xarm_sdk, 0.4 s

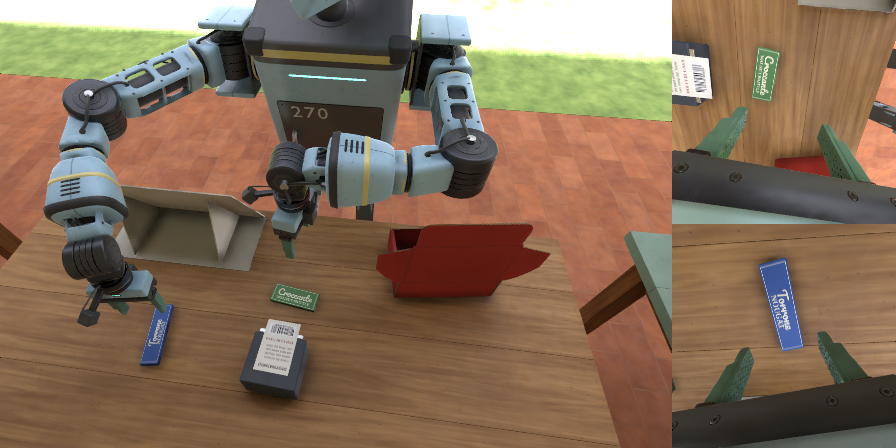R 577 -361 114, 0 0 -100, 17 -99 0, 74. L 412 -31 215, 0 -1 -100, -99 16 0, 82. Base. Camera 868 117 867, -61 -8 -79, -13 99 0
right.set_servo_cartesian([576.6, -361.2, 113.8, -179.9, -0.1, 9.9])
right.set_gripper_position(570)
left.set_servo_cartesian([412.1, -31.1, 215.3, 180.0, -0.5, -99.4])
left.set_gripper_position(630)
base.move(0.0, 0.0, 0.0)

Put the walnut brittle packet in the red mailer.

right.set_servo_cartesian([576.6, -360.8, 114.0, -179.9, -0.1, 9.9])
left.set_servo_cartesian([424.1, -31.2, 191.2, 180.0, -0.5, -99.4])
base.move(0.1, 0.0, 0.0)
